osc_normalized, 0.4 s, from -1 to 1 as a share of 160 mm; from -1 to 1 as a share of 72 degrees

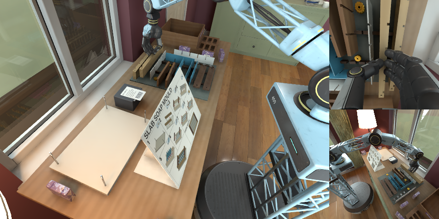R 730 -609 119, 1 -1 -100, 98 -21 1, 0, tips 0 -13 176, 30 10 178, 0 10 178, -30 10 178. Base. Camera 549 500 726, 4 -70 -72, -99 -12 6

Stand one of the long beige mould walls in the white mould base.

[0.038, 0.330, 0.299, 0.000, 0.000, 0.000, 1.00, 0.000, 0.000, 0.000, 0.000, 0.000, 0.000, 0.000, 0.000, 0.000, 0.000, 0.000, 0.000, 0.000, 0.000, 0.000]
